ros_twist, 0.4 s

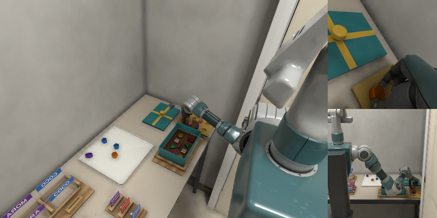R 394 -602 827, -1 0 -100, 41 -91 0, 12, tips 15 27 124, 15 63 125, 6 45 65, -10 41 58, -22 41 53. Base. Camera 170 287 1628, 29 -72 -63, -92 -40 4

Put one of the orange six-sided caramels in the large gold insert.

twist: {linear: {x: 0.000, y: 0.000, z: -0.002}, angular: {x: 0.00, y: 0.00, z: 0.00}}
gripper: {position: 0.015}
thumb: {thumb_x: 0.000, thumb_y: -0.022, thumb_z: 0.004}
index: {index_x: -0.002, index_y: 0.021, index_z: 0.004}
middle: {middle_x: 0.000, middle_y: 0.000, middle_z: 0.000}
ring: {ring_x: 0.000, ring_y: 0.000, ring_z: 0.000}
little: {little_x: 0.000, little_y: 0.000, little_z: 0.000}
cmd_vel: {linear: {x: 0.000, y: 0.000}, angular: {z: 0.000}}
